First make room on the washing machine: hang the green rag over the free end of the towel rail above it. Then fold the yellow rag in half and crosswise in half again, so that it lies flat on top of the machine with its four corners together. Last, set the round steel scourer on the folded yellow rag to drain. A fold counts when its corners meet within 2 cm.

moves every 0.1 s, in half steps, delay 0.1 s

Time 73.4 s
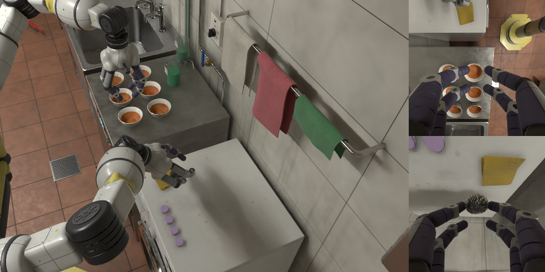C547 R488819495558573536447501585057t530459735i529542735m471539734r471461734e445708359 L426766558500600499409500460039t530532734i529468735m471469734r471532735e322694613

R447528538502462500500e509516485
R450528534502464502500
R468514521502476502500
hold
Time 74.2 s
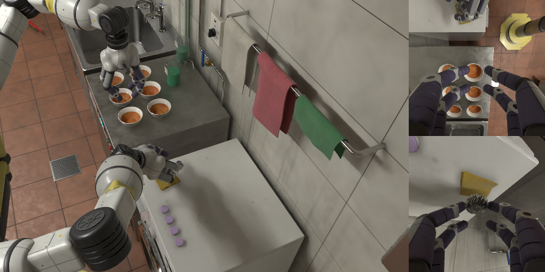C547 R474825505544573552424500565057t530459735i529542735m471539734r471461734e447711356 L426766558500600500409500460039t530532734i529468735m471469734r471532735e322694612

R500500500
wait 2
R500526500
R500550500
R500554500
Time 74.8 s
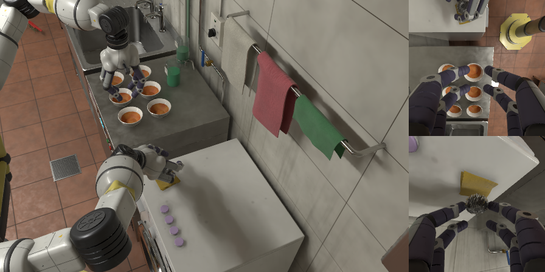C547 R474827505544573552424499565057t530459735i529542735m471539734r471461734e447712357 L426766558500600500409500459039t530532734i529468735m471469734r471532735e322694612

R502536500
R500516500
R498506498
hold
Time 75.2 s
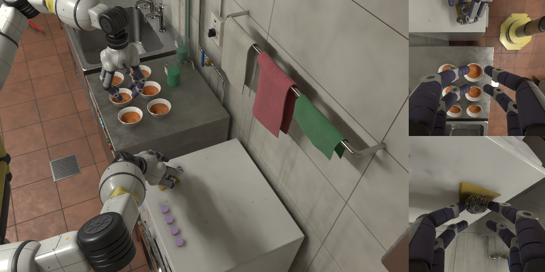C547 R474835506544573552424499565057t530459735i529542735m471539734r471461734e449719358 L426766558500600500409500459039t530532734i529468735m471469734r471532735e322694612

hold
hold
hold
Rt500501500i500498500
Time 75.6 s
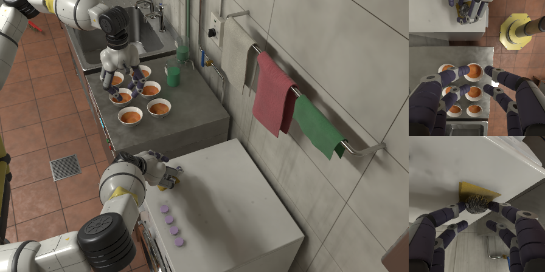C547 R474835505544573552424499565057t530459735i529542735m471539734r471461734e449719358 L426766558500600500409500459039t530532734i529468735m471469734r471532735e322694613

Ri500499500
Rt500499500i500501500m500501500r500499500
Rt500497500i500503500m500504500r500496500
Rt500495500i500505500m500506500r500494500
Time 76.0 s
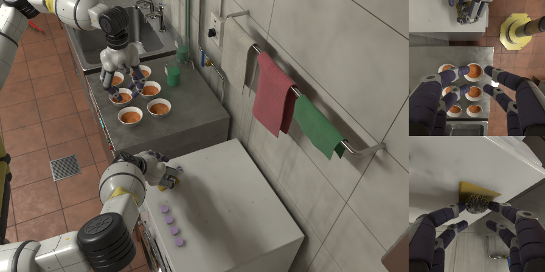C547 R474835505544573552424499565058t530459735i529542735m471539734r471460734e449719358 L426766558500600500409500459039t530532734i529468735m471469734r471532735e322694613

Rt500485499i500515499m500516500r500484500
Rt500485499i500514499m500516500r500484500
hold
hold
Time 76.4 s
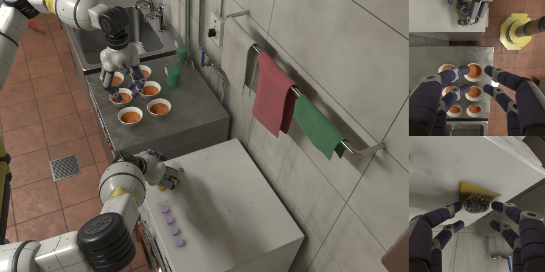C547 R474835505544573552424499565085t530444734i529555735m471553735r471446734e449719358 L426766558500600500409500459039t530532734i529468735m471469734r471532735e322694613

hold
R500496500t500495500i500506500m500507500r500494500
R495474493t500486500i500514500m500515500r500485500e493472495
R489448484r500487500e489454484
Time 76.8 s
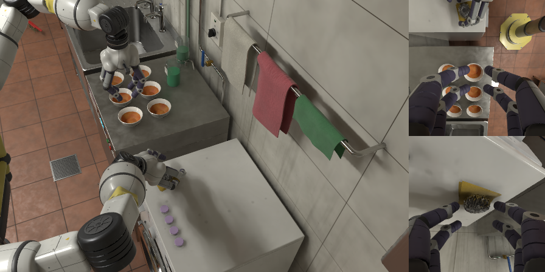C547 R474835505544573552424499565098t530438734i529562735m471562735r471439734e449717357 L426766558500600500409500459039t530532734i529468735m471469734r471532735e322694613

R487432471m500508500
R489430460
R498428443
R498426427e481434422
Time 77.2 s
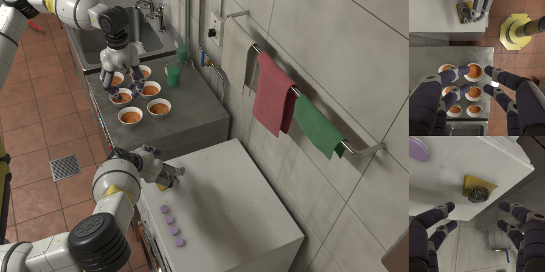C547 R472820498544573552424499565119t530427734i529572735m471572735r471428734e446706347 L426766558500600500409500459039t530532734i529468735m471469734r471532735e322694613

R500424417e477434411
R500424417
R500424415
R500426417
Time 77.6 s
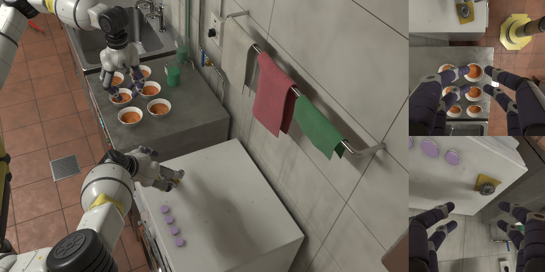C547 R472805483544572553424499565119t530427734i529572735m471572735r471428734e443696331 L426766558500600500409500459039t530532734i529468735m471469734r471532735e322694613

R500424417e460448410
R499428423
R500456453
R501488484
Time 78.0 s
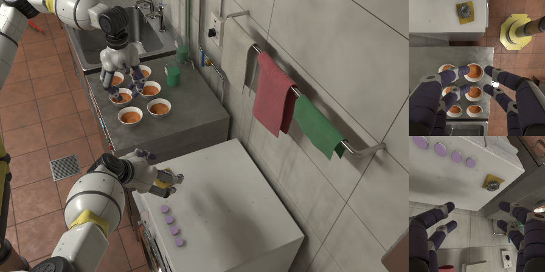C547 R472789465544572553424499565119t530427734i529572735m471572735r471428734e435687311 L426766558500600500409500460039t530532734i529468735m471469734r471532735e322694613

hold
hold
hold
hold
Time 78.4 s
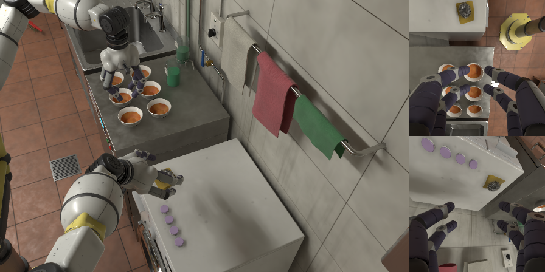C547 R472788464544573552424499565119t530427734i529572735m471572735r471428734e434686309 L426766558500600500409500459039t530532734i529468735m471469734r471532735e322694613

hold
hold
hold
hold
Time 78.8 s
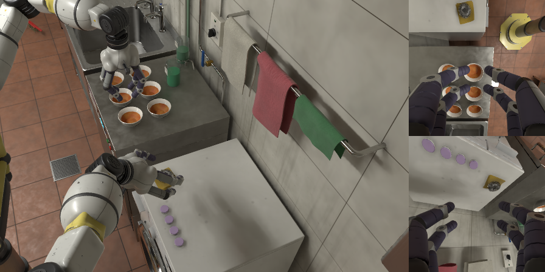C547 R472788463544573552424499565119t530427734i529572735m471572735r471428734e434686309 L426766558500600500409500459039t530532734i529468735m471469734r471532735e322694613

hold
hold
hold
hold
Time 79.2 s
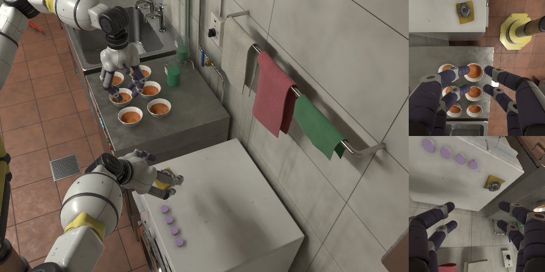C547 R472788463544573552424499565119t530427734i529572735m471572735r471428734e434686309 L426766558500600500409500459039t530532734i529468735m471469734r471532735e322694613

hold
hold
hold
